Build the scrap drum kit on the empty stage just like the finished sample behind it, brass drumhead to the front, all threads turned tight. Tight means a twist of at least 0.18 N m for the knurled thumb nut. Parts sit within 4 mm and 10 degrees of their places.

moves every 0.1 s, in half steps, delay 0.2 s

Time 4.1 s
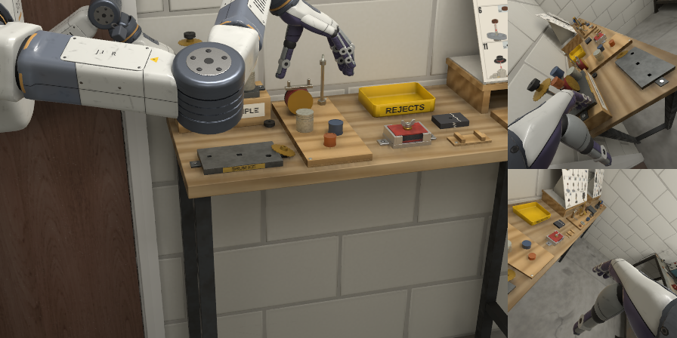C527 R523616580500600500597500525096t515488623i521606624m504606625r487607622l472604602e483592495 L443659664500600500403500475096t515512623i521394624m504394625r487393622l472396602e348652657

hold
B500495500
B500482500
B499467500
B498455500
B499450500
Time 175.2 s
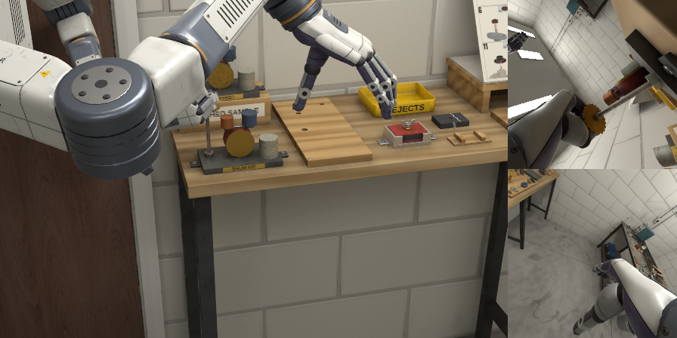C527 R529600499500600500600500492096t515488623i521606624m504606625r487607622l472604602e463575432 L475648628562476575427516566000t515462622i517450623m506452563r490458556l478458551e396605658

L500502500500544500500
L500504500500544500500
L500502500501542497500
L498502501501542497500
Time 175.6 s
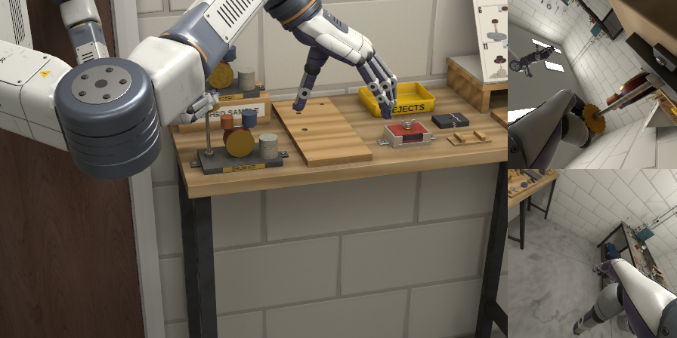C527 R529600499500600500600500492096t515488623i521606624m504606625r487607622l472604602e463575432 L476647628580476555448517584000t515462622i518451623m506452563r490458556l478458551e398595662

L498502501500544500500t506474488m500502500r499499499
L501504502500544500500
L501504502500544500500
L500504500500544500500
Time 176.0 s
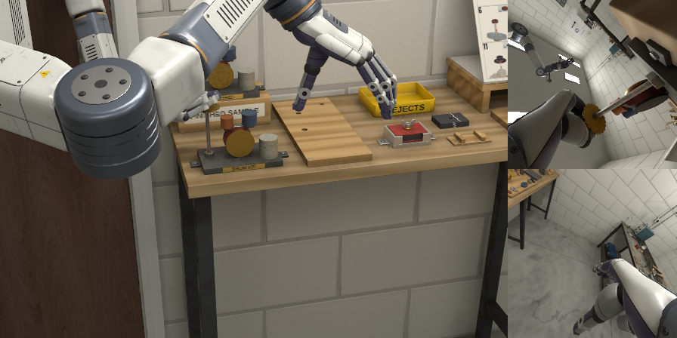C527 R529600499500600500600500492096t515488623i521606624m504606625r487607622l472604602e463575432 L476647626592476531473517595000t515462622i518451623m506452563r490457556l478458551e401589665

L499504503500536500500
Lt507473488
hold
hold
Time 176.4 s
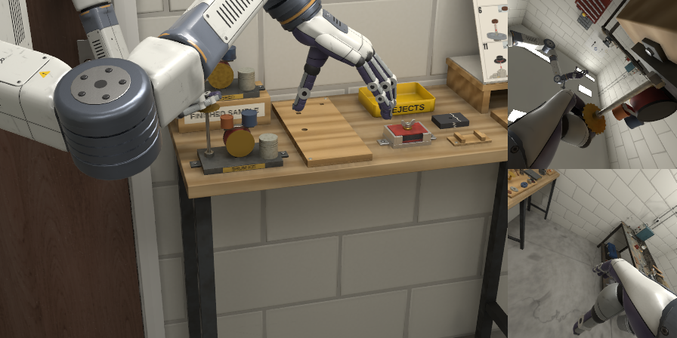C527 R529600499500600500600500492096t515488623i521606624m504606625r487607622l472604602e463575432 L476647625597476507497517599000t516462622i518451623m506452563r490457556l478458551e403586665

L497506502t503486495i502511495m500501500
L494506502t499500500i500501500m500500501
L493506500t500502500i500498500
L491506501t499504500i497496500
L493504500t500511501i498488501m500500502r500501502l500501501
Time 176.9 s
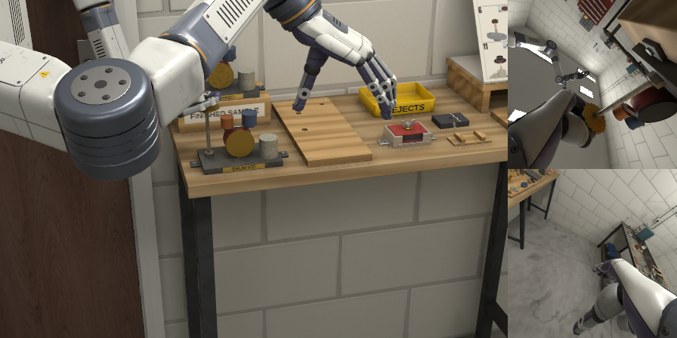C527 R529600499500600500600500492096t515488623i521606624m504606625r487607622l472604602e463575432 L476647625597476507497517599000t516462622i521451623m506452563r490457556l478458551e403585665

L493502500t500519501i497477501m500503506r501503503l500500503
Lt500516502i497478501m500504508r500502506l500501504
L497500499t500508501i498488500m500502505r500501504
L497500499t500501501i499497501m500501505r500500503l501502505
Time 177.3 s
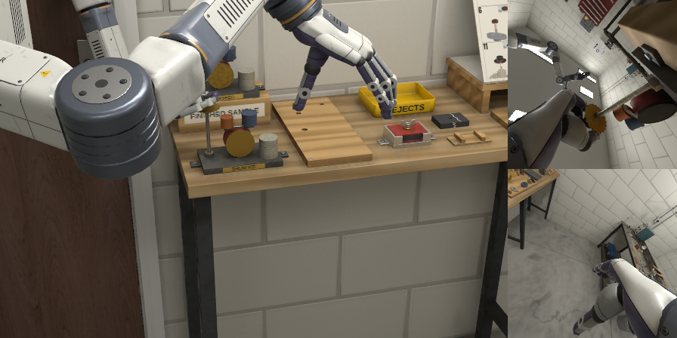C527 R529600499500600500600500492096t515488623i521606624m504606625r487607622l472604602e463575432 L475648626597476506498517599007t515470623i518442624m506452564r490458557l478459552e402586665

L497500499r500500502
L497500499m500500502r500500502
Lm500500501r500500502
L498500501r500500502l500500501
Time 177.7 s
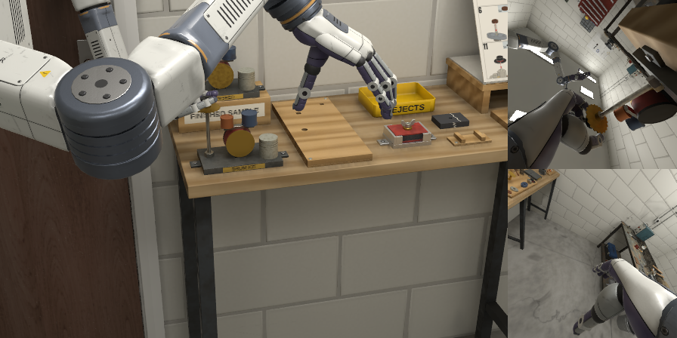C527 R529600499500600500600500492096t515488623i521606624m504606625r487607622l472604602e463575432 L474648625597476506498517599026t515481624i515425626m506456573r490460562l478461558e402586665

Lr500500502
Lm500500501r500500502
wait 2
L490498500
L479498498l501500500
L459498497
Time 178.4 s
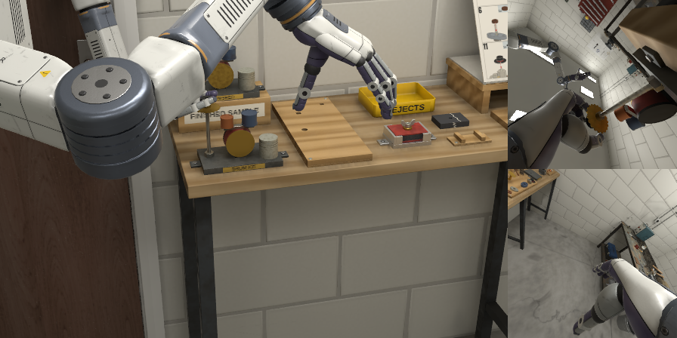C527 R529600499500600500600500492096t515488623i521606624m504606625r487607622l472604602e463575432 L474648626597476506498517599025t515481624i515425626m506456574r490460566l478461559e402585665

L444496497
L434488497
L434476497
L442460496
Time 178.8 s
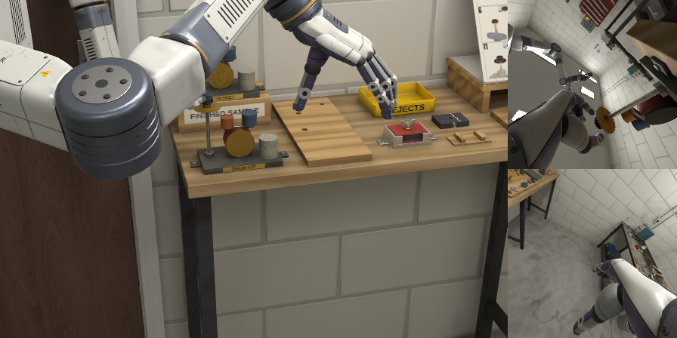C527 R529600499500600500600500492096t515488623i521606624m504606625r487607622l472604602e463575432 L467647625597476506498517599025t515481624i515425626m506456574r490460566l479461559e402583666

L454450497
L470456499
L482472498
L492486498
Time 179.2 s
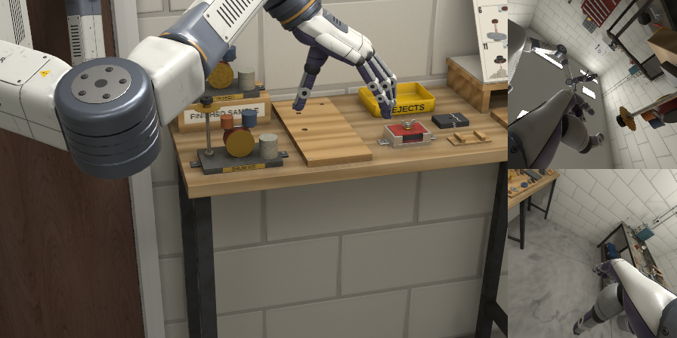C527 R529600499500600500600500492096t515488623i521606624m504606625r487607622l472604602e463575432 L455640624597476506498517599025t515481624i515425626m506456574r490460566l479461559e403575667

hold
hold
hold
hold
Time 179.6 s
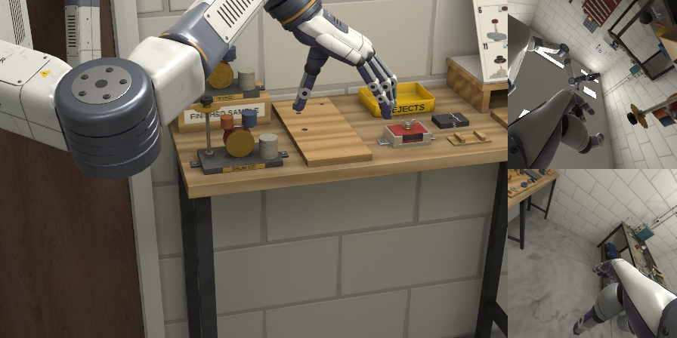C527 R529600499500600500600500492096t515488623i521606624m504606625r487607622l472604602e463575432 L452637624597476506498517599025t515481624i515425626m506456574r490460566l479461559e404571667

hold
hold
hold
hold
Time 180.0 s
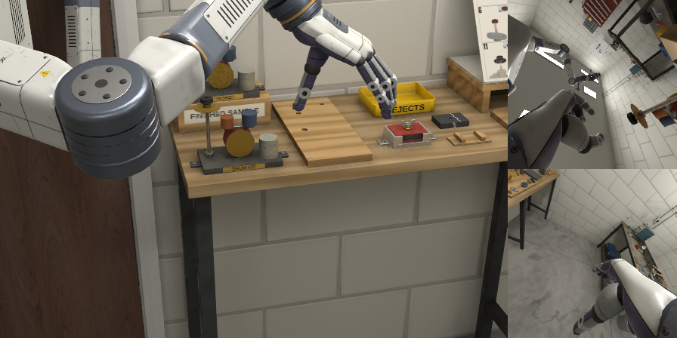C527 R529600499500600500600500492096t515488623i521606624m504606625r487607622l472604602e463575432 L452637624597476506498517599025t515481624i515425626m506456574r490460566l479461559e404571667

hold
hold
hold
hold
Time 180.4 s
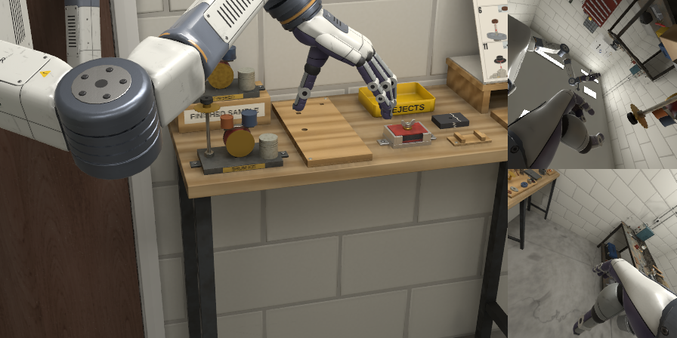C527 R529600499500600500600500492096t515488623i521606624m504606625r487607622l472604602e463575432 L452637624597476506498517599025t515481624i515425626m506456574r490460566l479461559e404572667

done
